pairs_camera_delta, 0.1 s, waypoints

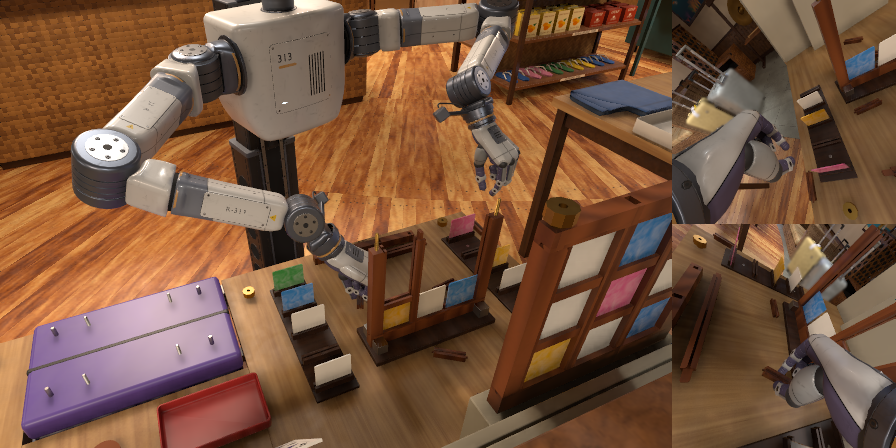R 51 140 937, 2 80 60, 99 4 -9, 2, tips 15 33 124, 16 57 125, 6 44 71, -10 40 62, -20 39 57. L 337 -80 1034, 2 80 61, -61 -47 64, 3, tips 15 -34 124, 16 -60 125, 7 -44 74, -10 -40 66, -21 -39 59. Base. Camera 719, -3 -80 -60

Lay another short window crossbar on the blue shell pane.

R: position x=+24 y=-38 z=-21 rotation rx=+0.3 ry=+8.0 rz=+6.0 grip=-2 thumb thumb_x=+2 thumb_y=+14 thumb_z=-4 index index_x=+2 index_y=-12 index_z=-5 middle middle_x=+0 middle_y=+0 middle_z=-3 ring ring_x=+0 ring_y=+0 ring_z=-2 little little_x=+0 little_y=+0 little_z=-3 | L: position x=+0 y=+0 z=+0 grip=+1 thumb thumb_x=+0 thumb_y=+0 thumb_z=+0 index index_x=+0 index_y=+0 index_z=+0 middle middle_x=-1 middle_y=+0 middle_z=+0 ring ring_x=+0 ring_y=+0 ring_z=+0 little little_x=+0 little_y=+0 little_z=+0 | base forward=+0 left=+0 turn_left=+0.0
